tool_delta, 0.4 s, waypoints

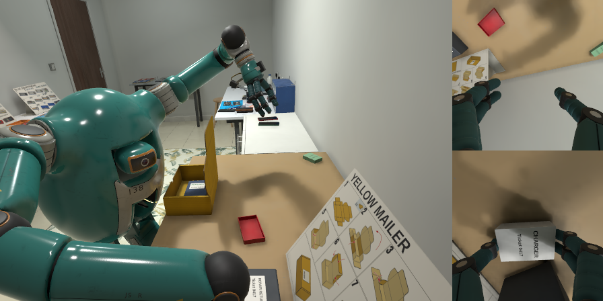R -25 533 255, 0 100 0, -89 0 46, 79, tips 0 -50 146, 12 46 147, -12 46 146. L 123 204 807, 43 87 -22, 44 1 90, 88, tips 0 53 145, 12 -52 146, -12 -52 147. Base. Camera 1357, -3 39 92, 100 7 0

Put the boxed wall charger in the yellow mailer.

R499502478500500500485t500514499i500489499m500485499 L500500500500500500501t500500500i500500500m500500500 B500500500
